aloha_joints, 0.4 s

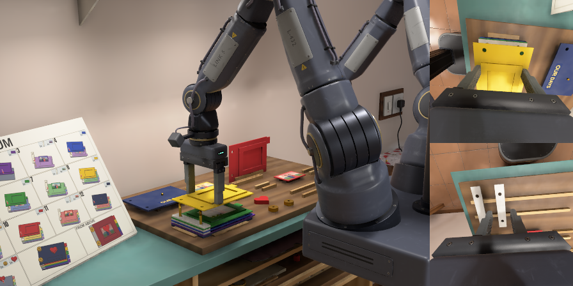R joints 1 28 -4 121 -33 34 23, 382 -237 69, 0 0 -100, -1 100 0, 36. L joints -33 34 -47 115 7 37 -103, 405 241 95, 0 0 -100, 100 1 0, 83. Torso joints 580. Base. Camera -524 1078 519, 71 -67 -24, -69 -73 -2
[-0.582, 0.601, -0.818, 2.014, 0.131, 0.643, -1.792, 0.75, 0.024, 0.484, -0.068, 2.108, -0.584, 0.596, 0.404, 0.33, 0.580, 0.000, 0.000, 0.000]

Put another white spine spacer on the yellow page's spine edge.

[-0.556, 0.614, -0.806, 2.021, 0.134, 0.611, -1.806, 0.66, 0.022, 0.512, -0.080, 2.110, -0.599, 0.566, 0.418, 0.33, 0.580, 0.000, 0.000, 0.000]
